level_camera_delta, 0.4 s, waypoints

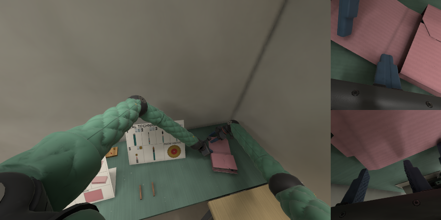R 384 872 671, -62 79 3, -12 -6 -99, 62. L 358 893 562, 72 68 13, 16 1 -99, 0. Base. Camera 909, 0 64 77, 100 0 0

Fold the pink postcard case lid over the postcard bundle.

R498491494501500500499 L499512498499500502501
